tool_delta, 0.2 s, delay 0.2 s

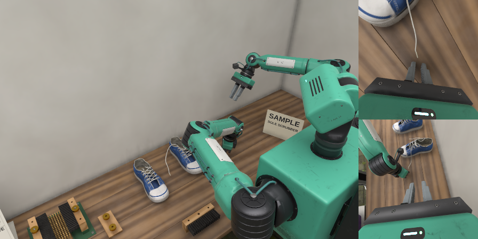R 254 799 1278, -48 82 -32, -56 -1 83, 20. L 190 1054 1120, -21 98 4, 18 0 98, 16. Base. Camera 1073, -2 59 81, 100 3 0

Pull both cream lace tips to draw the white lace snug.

R500500500 L515492461500499504506 B500500500
